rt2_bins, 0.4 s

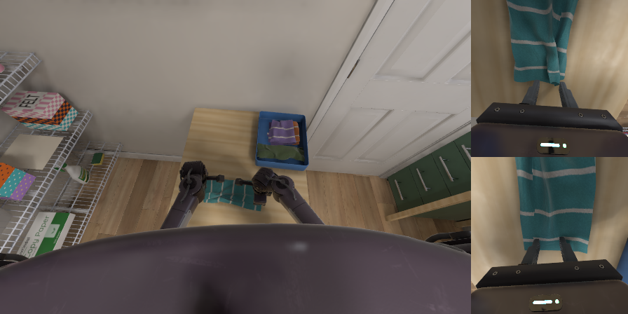R 365 -111 775, 0 0 -100, 99 -14 0, 40. L 392 126 803, -1 0 -100, -99 14 1, 40. Base. Camera 119 -3 1589, 49 -2 -87, -4 -100 0

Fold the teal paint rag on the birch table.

0 128 128 128 128 128 128 163 129 129 134 128 128 128 163 128 128 128
